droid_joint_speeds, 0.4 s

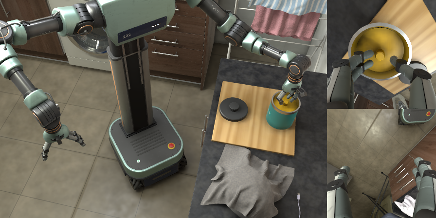R joints -20 109 105 -77 66 106, 424 -489 319, 0 0 -100, 0 100 0, 126, tips 0 -75 146, 12 74 147, -12 74 147. L joints 36 32 57 25 -97 73, 557 512 166, 0 0 -100, 0 -100 0, 33, tips 0 26 145, 12 -24 147, -12 -24 146. Torso joints 828. Base. Camera 1257 -454 1525, -54 26 -80, 46 89 -3

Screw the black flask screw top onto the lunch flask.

[-0.01, 0.01, 0.00, 0.01, -0.01, 0.00, 0.00, 0.000, 0.000, 0.000, 0.000, 0.000, 0.000, 0.000, 0.000, 0.000, -0.65, 0.15, 1.15, 0.38, -0.37, 1.14, 0.56, 0.000, 0.009, 0.000, 0.000, -0.009, 0.000, 0.000, -0.009, 0.000, 0.000, 0.000, 0.000, 0.000]
